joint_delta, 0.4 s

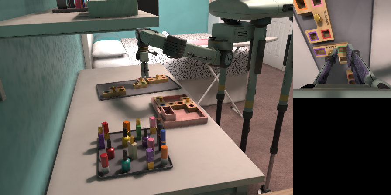R joints -27 108 82 112 -110 -91 -77, 600 -231 887, -1 0 -100, 17 99 0, 26. Torso joints 587. Base. Camera 966 1162 1344, -24 -89 -39, -96 27 -4

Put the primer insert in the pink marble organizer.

R572498530438517511501500
